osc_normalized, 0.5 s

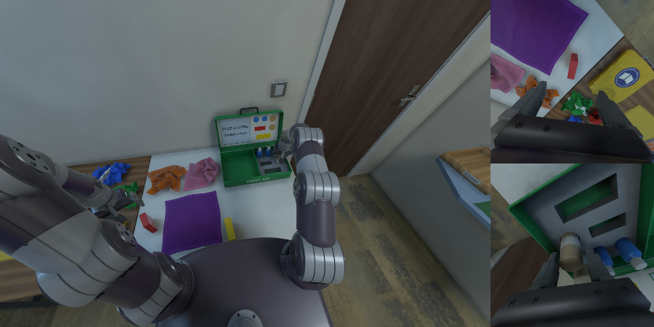R 626 -317 93, 29 -7 -95, 22 98 0, 50. L 325 393 244, 16 9 -98, -48 87 0, 94. Base. Head -9 52. Camera 18 -11 837, 61 -9 -78, -15 -99 0

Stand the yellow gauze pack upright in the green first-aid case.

[-0.097, 0.073, 0.217, 0.003, 0.029, 0.041, -0.07, 0.000, 0.000, 0.000, 0.000, 0.000, 0.000, -1.00, 0.000, 0.000, 0.000, 0.000, 0.000]
